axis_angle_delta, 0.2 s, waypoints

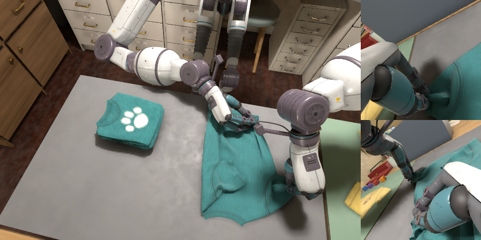R 644 145 34, 1 92 -38, 100 0 3, 0, tips 22 53 153, 30 65 155, 5 61 155. L 845 272 44, 0 15 -99, -90 -44 -7, 0, tips 21 -47 154, 30 -64 155, 5 -61 153. Base. Camera 1061 -14 694, -49 -10 -87, -19 98 0

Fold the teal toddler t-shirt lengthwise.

right position: 0.3 0.0 0.0; rotation: -0.09 -0.99 -0.09 0.4; thumb: 0.0 1.4 -0.5; index: -0.1 -1.2 -0.5; middle: 0.1 -0.6 -0.3
left position: 0.4 -0.9 1.9; rotation: 0.91 0.07 -0.40 8.5; thumb: 0.5 -3.6 -1.6; index: -0.2 2.5 -1.2; middle: 0.1 0.8 -0.5
base: 0.0 0.0 0.0
